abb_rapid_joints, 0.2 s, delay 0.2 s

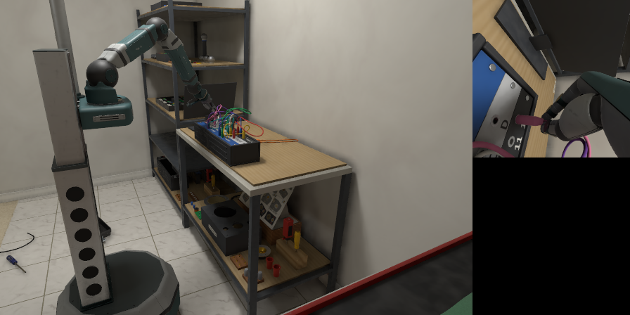R joints -31 53 93 -18 -47, 656 336 943, 55 -19 -81, 40 92 5, 0, tips 11 42 124, 17 56 127, 6 43 69. Torso joints 734. Base. Camera 3 -1338 1339, 40 85 -35, 91 -42 0
MoveAbsJ [-30.6,53.4,93.0,-18.3,-47.3], vmax, fine, tool0;
g_MoveTo 0.0;
Set_thumb [11.1,42.0,124.0];
Set_index [16.8,56.2,126.9];
Set_middle [6.3,43.5,69.1];
Set_torso [734.0];
Set_base [0.0,0.0,0.0];

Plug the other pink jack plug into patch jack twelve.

MoveAbsJ [-30.6,53.7,92.7,-18.0,-47.3], vmax, fine, tool0;
g_MoveTo 9.4;
Set_thumb [16.6,28.5,124.4];
Set_index [15.4,63.4,125.6];
Set_middle [6.3,43.5,74.1];
